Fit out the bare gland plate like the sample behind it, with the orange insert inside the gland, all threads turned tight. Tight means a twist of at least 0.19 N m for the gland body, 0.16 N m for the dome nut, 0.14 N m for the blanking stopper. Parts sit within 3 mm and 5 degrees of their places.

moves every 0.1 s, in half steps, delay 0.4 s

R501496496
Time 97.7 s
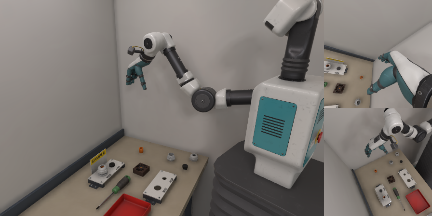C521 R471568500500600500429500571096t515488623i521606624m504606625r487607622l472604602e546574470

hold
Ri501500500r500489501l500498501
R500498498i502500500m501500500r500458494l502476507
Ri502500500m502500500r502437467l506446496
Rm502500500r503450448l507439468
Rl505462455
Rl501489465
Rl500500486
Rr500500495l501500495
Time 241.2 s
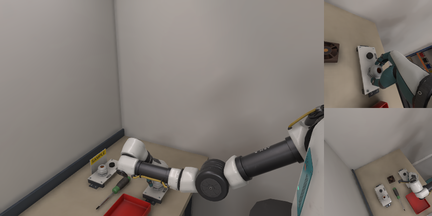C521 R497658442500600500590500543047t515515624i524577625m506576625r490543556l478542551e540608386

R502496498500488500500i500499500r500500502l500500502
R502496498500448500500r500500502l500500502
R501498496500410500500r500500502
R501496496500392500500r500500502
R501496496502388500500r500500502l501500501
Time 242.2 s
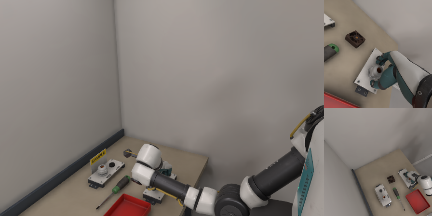C521 R497658442500600499521501598059t515510624i524584625m506584625r490541565l479540559e557625374

R499498496500388502500
R499498496500386502500
R500498498500386500500
R502496498500388500500
R502496498498386500500
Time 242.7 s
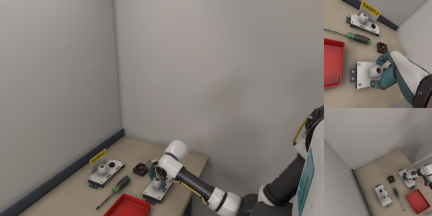C521 R497658442500600500431500572059t515510624i524584625m506584625r490540566l478539560e574633378

R502498498498388498500
R500496498498388498500
R500496498498388498500
R500496498498388498500
R500494498498390500500
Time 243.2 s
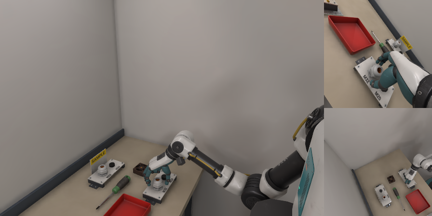C521 R497658442500600501402500482059t515510624i524584625m506584625r490540566l478539560e580628401

R501494496498402500500t500507500i500493500m500493500
R501494496498440500500t500512500i500488500m500488500
Rt500512500i500488500m500488500
R504496499500500500500t500502500i500499500m500497500
Rt500504499i500499499m500500499l501500499
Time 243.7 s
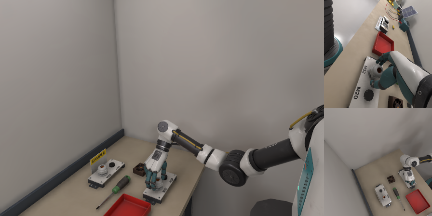C521 R497658442500600500457500410056t515511624i524582626m506583625r490540566l478539560e561612412

R502496498502506500500t501510498i499495499m500497498r500500497l501500497
R502496498502514500500t501515497i499492499m500493498
R500496498500548500500i499492499m500493498r500500497l501500497
R502496498500584500500t501516497i499490498m500491498r500500497l501501497
R502496498500606500500r500500497
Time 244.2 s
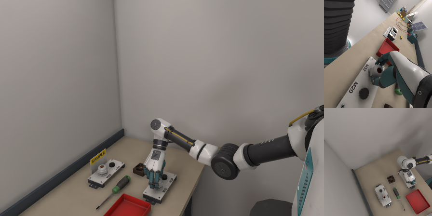C521 R497658442500600500464500407039t515521624i524574625m506574625r490540565l479539559e559610412

R502496498500610500500r500500497l500500498
R500496498500612500500m499491498r500500497l500500498
R500496498502612500500
R499496496502612500500
R502496498502612502500t502516497r500501498l500501499
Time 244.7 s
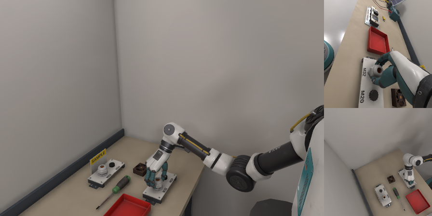C521 R497658442501600500413500450037t514522624i523573625m507574625r490540560l479540554e576623407

R502498498500612500500
R502498498500610500500
R502498498502610498500r499501499l500501499
R502498498502612498500
R502498498502612498500
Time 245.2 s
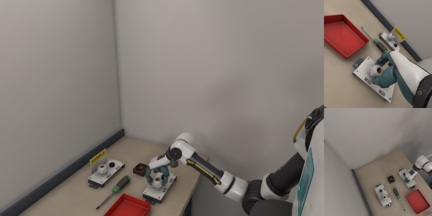C521 R497658442500600499410500544037t515521624i523573625m506573625r490540557l479541552e579633386

R502496498502612498500t501516496r500502499
R502496498500612498500
R502498498500612500500
R502496498502612500500
R502496498502612500500
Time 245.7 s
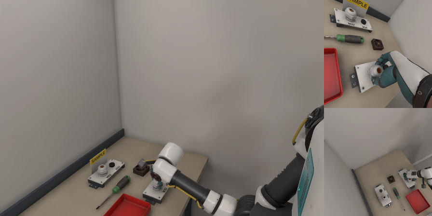C521 R497658442500600500486500599037t515521624i523573625m506573625r490542556l478542551e564629372

R502496498500612500500
R502496498500606500500t501512498i500493499m500494499
R502496498500568498500t500504500i500498500m500498500
Rt500499500i500501500m500501500
Rt501497500i500503500m500503500
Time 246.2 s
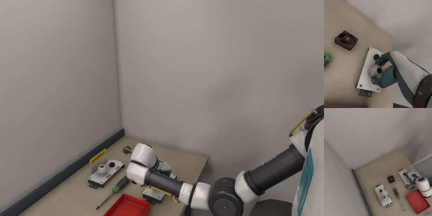C521 R497658442500600500574500567037t515521624i523573625m506573625r490543556l478542551e545615381

R501496496500498502500t501496500i500505500m500505500
Rt501490500i500510500m500510500r500500503l500500503
Rt500492500i500507500m500507500r500499504l500499503
Rr500498507l501498506
R502498498500498500500i500501500r500499504
